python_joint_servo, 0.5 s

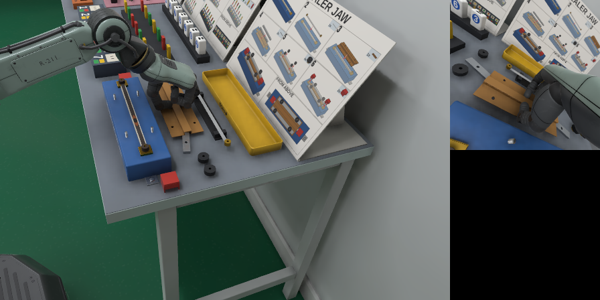R joints 1 13 90 -7 -64 13, 685 -12 809, 4 2 -100, 97 -22 4, 5, tips 22 39 128, 24 70 131, 8 54 76, -13 51 67. Torso joints 667. Base. Camera 375 -690 1361, 42 60 -68, 86 -51 7
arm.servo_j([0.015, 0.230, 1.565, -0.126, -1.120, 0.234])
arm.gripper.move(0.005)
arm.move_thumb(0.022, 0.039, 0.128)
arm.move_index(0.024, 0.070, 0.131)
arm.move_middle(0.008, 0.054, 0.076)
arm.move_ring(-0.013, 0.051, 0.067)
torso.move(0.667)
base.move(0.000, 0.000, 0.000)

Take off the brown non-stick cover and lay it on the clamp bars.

arm.servo_j([0.016, 0.227, 1.566, -0.126, -1.116, 0.235])
arm.gripper.move(0.013)
arm.move_thumb(0.022, 0.031, 0.128)
arm.move_index(0.024, 0.078, 0.131)
arm.move_middle(0.008, 0.054, 0.078)
arm.move_ring(-0.013, 0.051, 0.069)
